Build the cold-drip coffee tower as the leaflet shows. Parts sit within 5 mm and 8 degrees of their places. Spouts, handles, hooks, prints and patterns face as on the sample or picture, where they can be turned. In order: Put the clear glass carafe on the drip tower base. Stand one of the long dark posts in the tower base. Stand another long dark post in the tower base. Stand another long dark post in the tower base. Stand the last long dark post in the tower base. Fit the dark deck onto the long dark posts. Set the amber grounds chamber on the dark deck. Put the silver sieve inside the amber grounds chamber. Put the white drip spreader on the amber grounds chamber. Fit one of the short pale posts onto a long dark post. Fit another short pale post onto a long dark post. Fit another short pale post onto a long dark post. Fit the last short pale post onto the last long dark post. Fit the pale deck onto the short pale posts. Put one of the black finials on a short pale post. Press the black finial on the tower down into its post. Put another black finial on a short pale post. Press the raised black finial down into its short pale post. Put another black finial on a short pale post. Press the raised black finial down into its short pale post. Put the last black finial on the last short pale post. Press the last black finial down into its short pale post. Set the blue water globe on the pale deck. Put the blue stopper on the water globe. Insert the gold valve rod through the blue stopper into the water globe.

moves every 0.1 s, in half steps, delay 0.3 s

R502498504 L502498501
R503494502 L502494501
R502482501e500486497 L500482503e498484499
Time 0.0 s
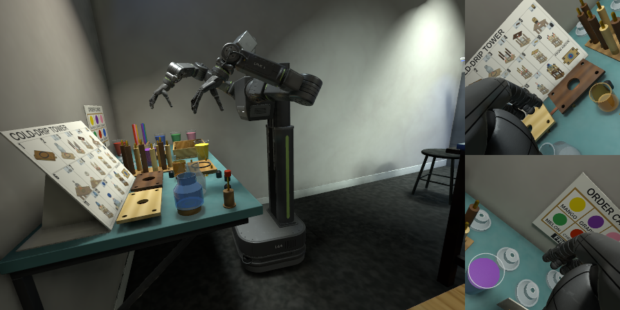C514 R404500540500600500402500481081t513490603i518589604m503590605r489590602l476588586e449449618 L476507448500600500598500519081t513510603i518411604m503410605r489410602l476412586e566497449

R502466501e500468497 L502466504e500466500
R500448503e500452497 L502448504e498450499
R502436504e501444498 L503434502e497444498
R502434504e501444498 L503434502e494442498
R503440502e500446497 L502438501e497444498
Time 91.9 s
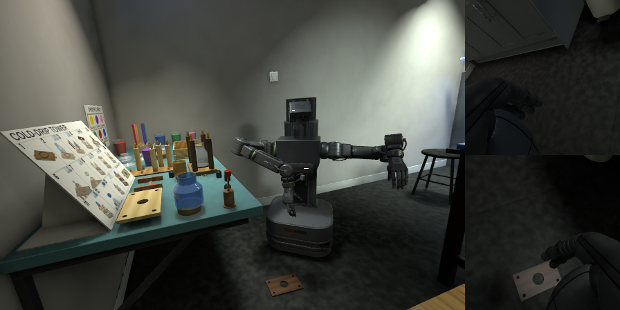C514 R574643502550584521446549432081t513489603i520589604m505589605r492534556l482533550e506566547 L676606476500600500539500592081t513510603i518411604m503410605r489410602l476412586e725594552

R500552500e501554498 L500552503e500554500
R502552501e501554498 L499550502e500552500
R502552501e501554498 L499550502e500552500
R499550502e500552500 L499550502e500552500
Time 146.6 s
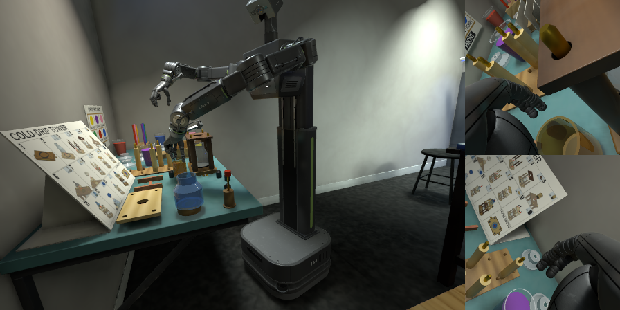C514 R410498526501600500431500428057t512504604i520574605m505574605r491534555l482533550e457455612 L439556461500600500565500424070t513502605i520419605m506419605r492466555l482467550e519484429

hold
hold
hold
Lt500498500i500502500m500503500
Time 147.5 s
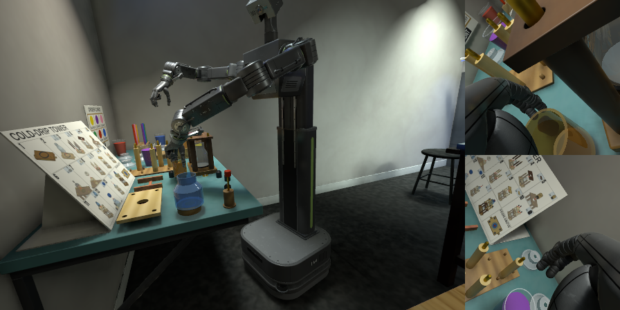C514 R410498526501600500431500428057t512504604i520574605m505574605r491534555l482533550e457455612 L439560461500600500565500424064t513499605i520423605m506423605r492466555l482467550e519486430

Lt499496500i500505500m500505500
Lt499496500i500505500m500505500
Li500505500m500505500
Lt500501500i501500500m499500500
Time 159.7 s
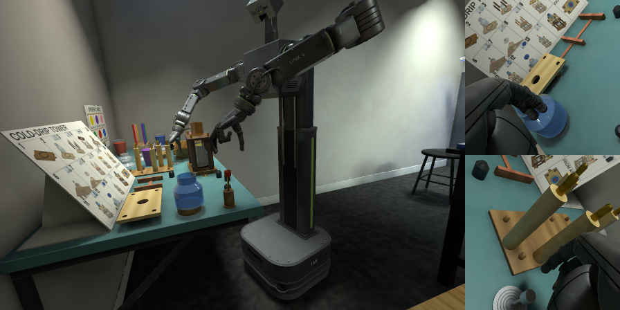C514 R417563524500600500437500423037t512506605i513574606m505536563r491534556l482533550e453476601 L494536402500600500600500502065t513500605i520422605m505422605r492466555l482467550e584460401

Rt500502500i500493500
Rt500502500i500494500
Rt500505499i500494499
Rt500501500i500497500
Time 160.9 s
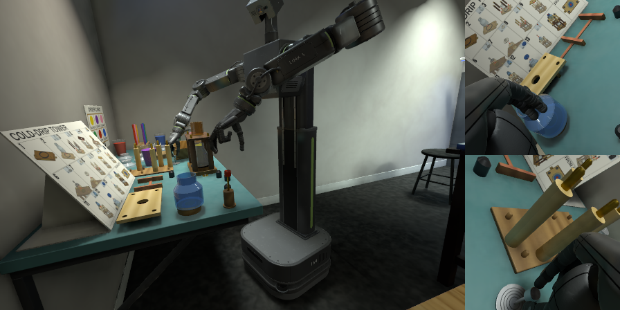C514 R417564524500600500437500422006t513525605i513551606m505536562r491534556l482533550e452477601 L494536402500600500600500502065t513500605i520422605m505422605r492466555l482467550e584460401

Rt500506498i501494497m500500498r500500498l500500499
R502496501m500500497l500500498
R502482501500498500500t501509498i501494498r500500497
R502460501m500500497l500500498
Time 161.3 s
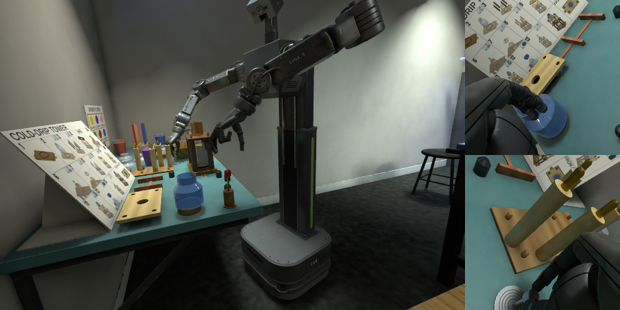C514 R417564524500600500437500422004t513526605i514548606m505536562r491534556l482533550e452477601 L494536402500600500600500502065t513500605i520422605m505422605r492466555l482467550e584460401

R502428501500496500500m500500497r500500498l500500498
R503398500499494502500t501506499i501493498r500500498
R509376494500494500500
R520366487500494500500m500500498r500501498l500501499
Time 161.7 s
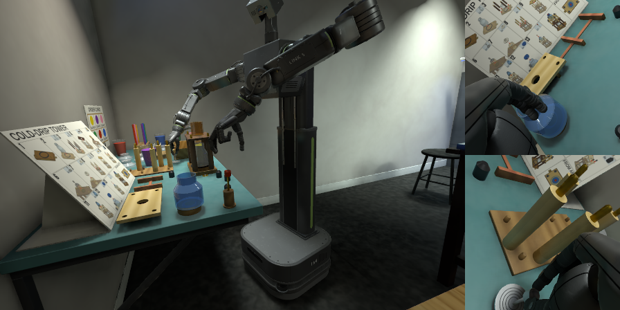C514 R417559524500600500438500422003t513527604i514549606m506537558r492534552l482533547e453474602 L494536402500600500600500502065t513500605i520422605m505422605r492466555l482467550e584460401

R535366474500492500500
R549372462500492500500e501454508
R564382448500492500500
R574392438500492500500
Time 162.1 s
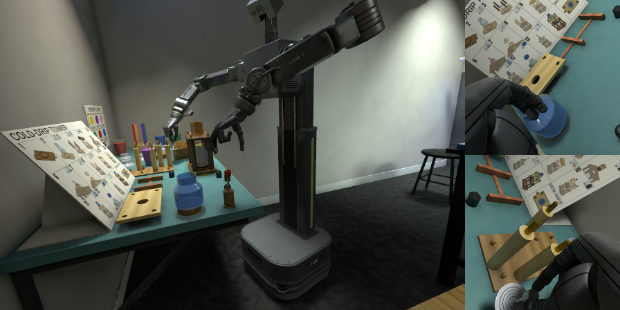C514 R418542523500600500440500420003t513527605i514548605m506537556r492534550l482534546e454468607 L494536402500600500600500502065t513500605i520422605m505422605r492466555l482467550e584460401

R582402431501492498500
R586406429500492500500
R588408429
R590408427500494500500e472458437
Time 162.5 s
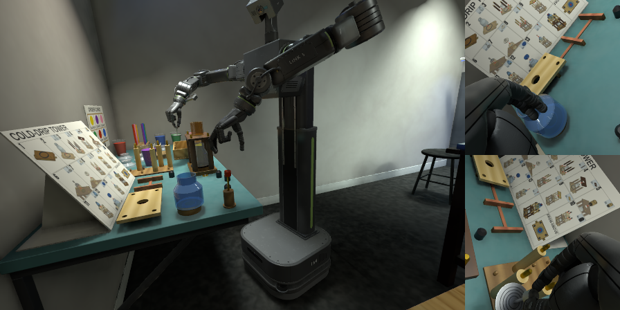C514 R428523515499600500443499418003t513527605i514548605m506537556r492535550l482534545e454461607 L494536402500600500600500502065t513500605i520422605m505422605r492466555l482467550e584460401

R590410427500494500500e473452430
R588418429500492500500e476452419
R583452432500490500500e477466420
R573490440498490499500t501508498l501500499e480486423
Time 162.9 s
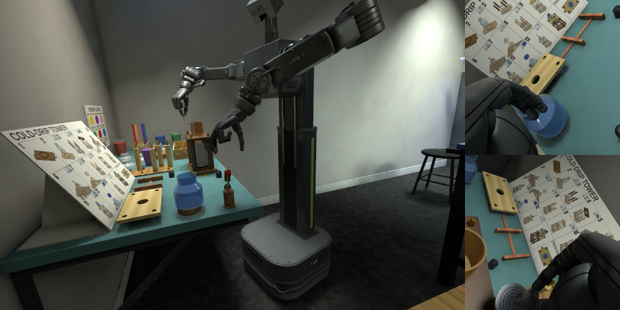C514 R441508503499600500446500416003t513527605i514548605m506537556r492535550l482534545e450456599 L494536402500600500600500502065t513500605i520422605m505422605r492466555l482467550e584460401

R553524460e485504444
R530538480498494499500
R512532494
R504518501
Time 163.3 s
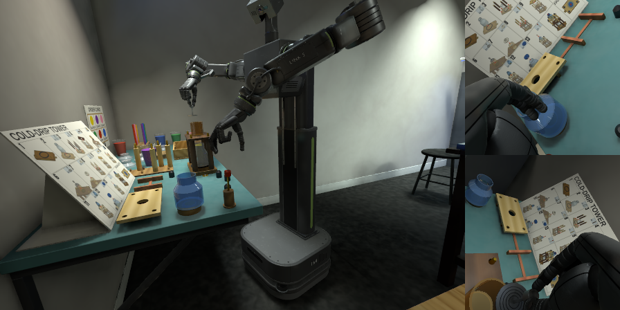C514 R454501492499600500450500413003t513527605i514548606m506537556r492535550l482534545e446450587 L494536402500600500600500502065t513500605i520422605m505422605r492466555l482467550e584460401

hold
hold
hold
hold
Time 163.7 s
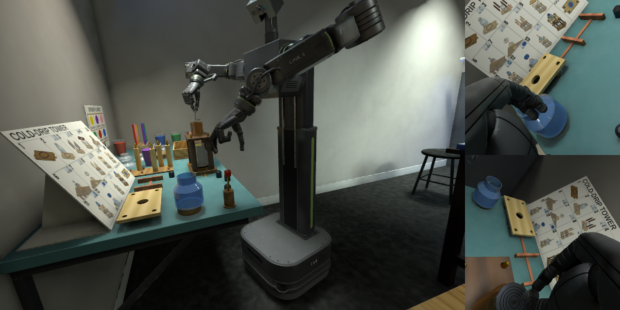C514 R456506490500600500452500412003t513527605i514548606m506537556r492535550l482534545e445452583 L494536402500600500600500502065t513500605i520422605m505422605r492466555l482467550e584460401

R500500503504500498500
R500502500508500496500
R500502500511500496500
R500504500510500497500
R500508500508500499500
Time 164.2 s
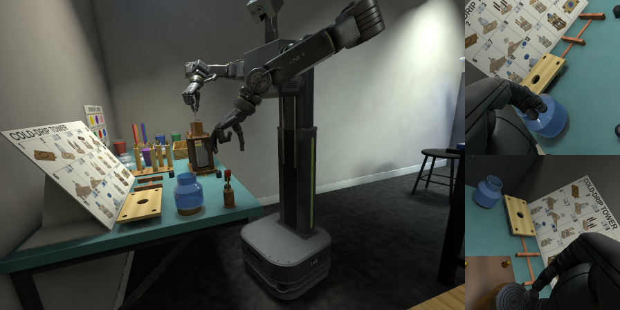C514 R456506490501600501452501412003t513527605i514548606m506537556r492535550l482534545e445452582 L494536402500600500600500502065t513500605i520422605m505422605r492466555l482467550e584460401

R502518501
R500530503
R500542503
R500554503
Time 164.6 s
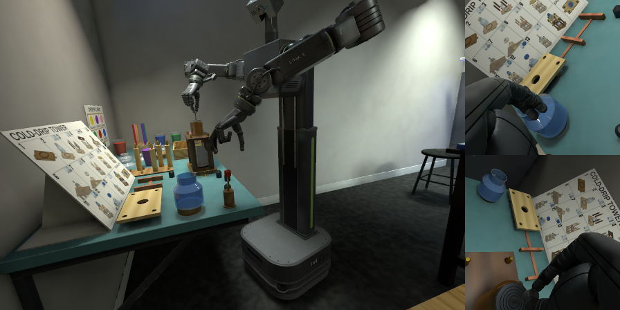C514 R456508490502600506452507412003t513527605i514548606m506537556r492535550l482534545e445452580 L494536402500600500600500502065t513500605i520422605m505422605r492466555l482467550e584460401

R502562501
R502556501
R502546501
R502528504
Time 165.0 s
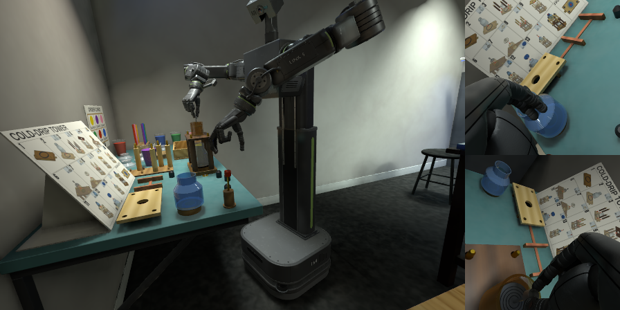C514 R456514490502600507452507412003t513527605i514548606m506537556r492535550l482534545e444455579 L494536402500600500600500502065t513500605i520422605m505422605r492466555l482467550e584460401

hold
hold
hold
hold
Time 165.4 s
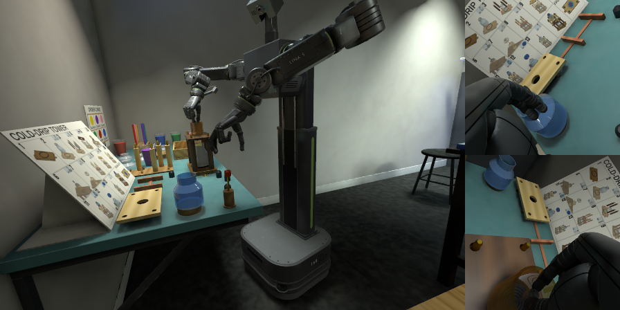C514 R456522490502600507452507412003t513527605i514548606m506537556r492535550l482534545e444460578 L494536402500600500600500502065t513500605i520422605m505422605r492466555l482467550e584460401

Rt501504499i500497499
Rt500501500i500499500
Rt500499500i500501500
Rt500498500i500501500
Rt500498500i500502500
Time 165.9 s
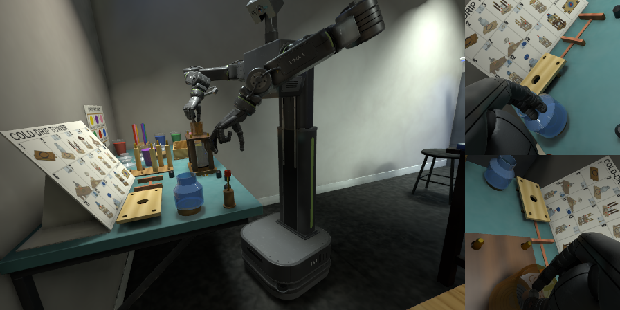C514 R456522490502600507452507412003t513527605i514549606m506537556r492535550l482534545e444460578 L494536402500600500600500502065t513500605i520422605m505422605r492466555l482467550e584460401

Rt500497500i500503500
Rt500498500
Rt500499500
hold
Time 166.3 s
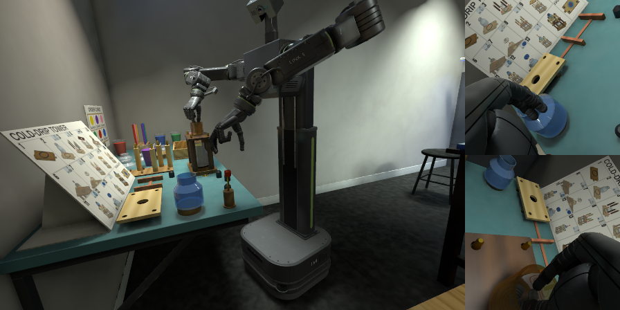C514 R456522490502600507452507412006t513525605i514550606m506537556r492535550l482534545e444460578 L494536402500600500600500502065t513500605i520422605m505422605r492466555l482467550e584460401

Rt500499500i499503500
R500490503
R499472504i499504500e501476506
R495458516497506500500
R488456539497518500500i500501500m500500502r500500502l500500501
R480472563494530501500t500501500r500499504l500498502
R472494584493538502500i500499500l501498503
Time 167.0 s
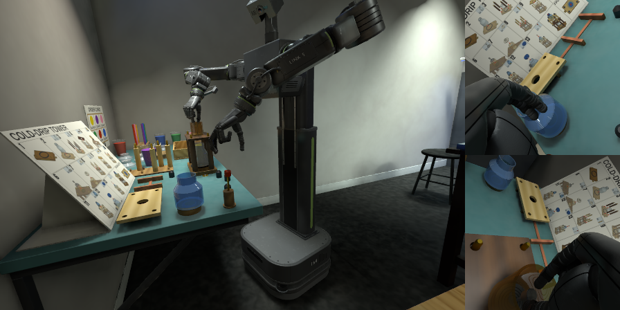C514 R456521490502600507452507412008t513524605i513553605m506537556r492535550l482534545e444459579 L494536402500600500600500502065t513500605i520422605m505422605r492466555l482467550e584460401

R466512599492544504500m500500502r500500504l500498503
R464524605492548504500r500500502l500500501
R463528610492550504500m500500502l500500501
R466530609492550504500m500500502r500500501l500500501
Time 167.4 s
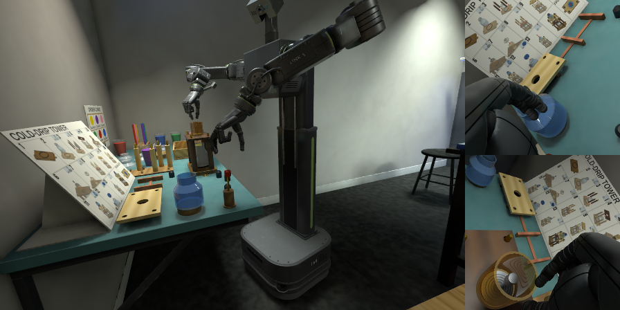C514 R453516498502600504441504419009t513525605i513554605m506536557r492534553l482533547e446457588 L494536402500600500600500502065t513500605i520422605m505422605r492466555l482467550e584460401

R464530611492550504500e552516591
R463530610494550505500m500500502
R464530608494550505500l500501501
R464530608492548504500m499500502
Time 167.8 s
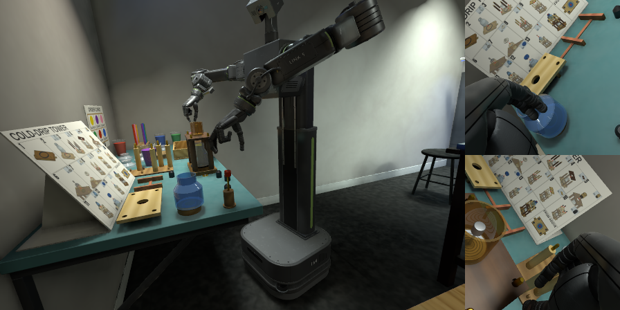C514 R446520517500600498420499441008t513525605i513554605m506536560r492534555l482532549e454462608 L494536402500600500600500502065t513500605i520422605m505422605r492466555l482467550e584460401

R464530608492548504500
R466530609492550504500
R466530609492550504500
R468530609494550505500
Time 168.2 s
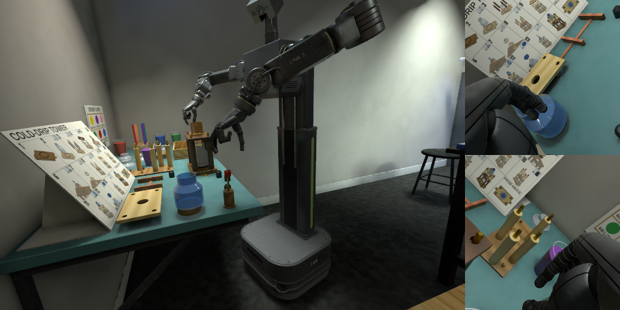C514 R441525532497600494408495462008t513525605i513554605m506536561r492534556l482533550e462464617 L494536402500600500600500502065t513500605i520422605m505422605r492466555l482467550e584460401

R470530610494550505500
R473530610494550505500
R474530611492550504500
R476530609492548504500
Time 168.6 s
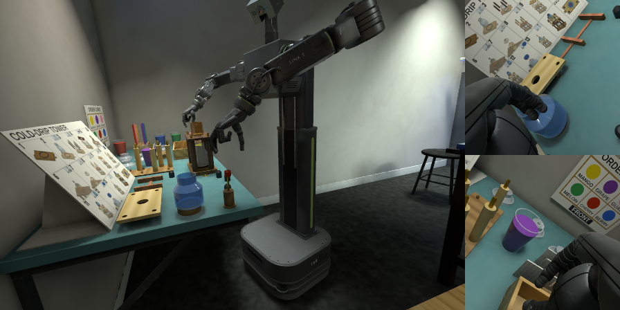C514 R435530549493599491401492488008t513525605i513554605m505536562r492534556l482533550e472465628 L494536402500600500600500502065t513500605i520422605m505422605r492466555l482467550e584460401

R478530609492548504500
R481532608492550504500
R484532611492550504500e540500520 Le500500497
R486532612492550504500e540502517
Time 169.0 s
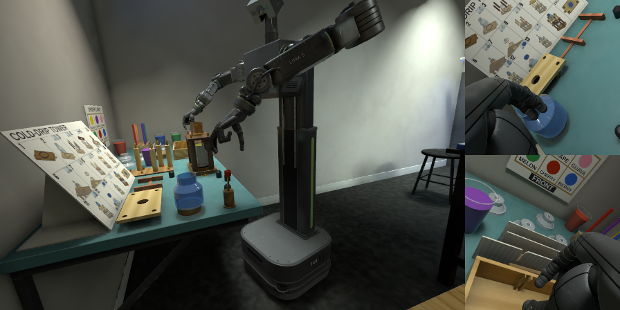C514 R430535566488599489402490516008t513525605i513554605m505536562r492534556l482533550e481464634 L494536402500600500600500502065t513500605i520422605m505422605r492466555l482467550e584460401

R487530610494550505500
R490530610494550505500
R492532611494550505500
R493532612492550504500
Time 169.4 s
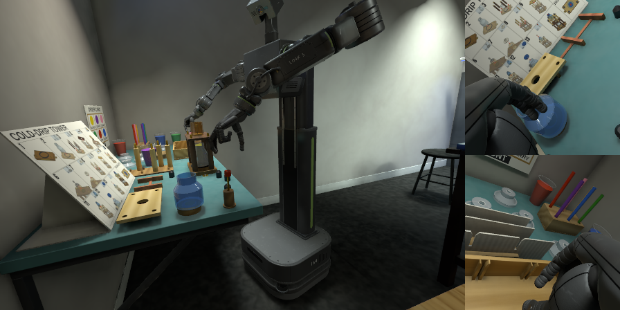C514 R427540584483598488410490543008t513525605i513554605m505536562r492534556l482533550e488463637 L494536402500600500600500502065t513500605i520422605m505422605r492466555l482467550e584460401

R496532612492550504500
R499532612492550504500
R499532612492550504500
R499530612492550504500e509508502
